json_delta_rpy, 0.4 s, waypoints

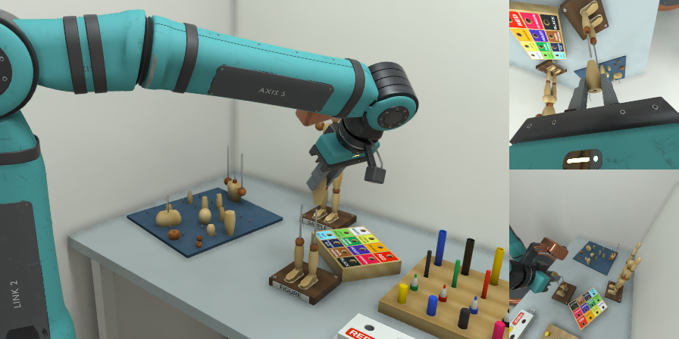R 548 -144 232, 13 56 -82, -97 23 0, 24. Camera -201 -627 577, 71 61 -34, 66 -75 2

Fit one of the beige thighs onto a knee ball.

{"arm": {"position": {"x": -0.1, "y": -0.7, "z": -7.0}, "rotation": {"roll": -0.1, "pitch": 0.1, "yaw": 0.0}, "grip": 0.00}}
